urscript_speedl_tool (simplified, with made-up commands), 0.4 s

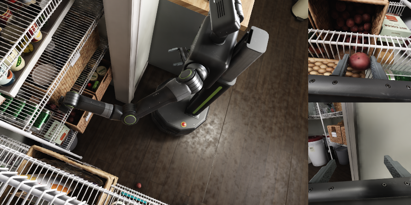R 308 1325 855, -96 7 -27, -28 -3 96, 110. L -358 1142 380, -42 89 16, -36 0 -93, 47. Camera 1930, 12 93 34, 99 -13 0

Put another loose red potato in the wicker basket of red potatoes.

right: speedl(in_tool([0.000, 0.000, 0.000, 0.00, 0.00, 0.00]), a=5)
right: rq_move(0)
left: speedl(in_tool([-0.001, 0.000, -0.001, 0.00, 0.00, 0.00]), a=5)
left: rq_move(156)
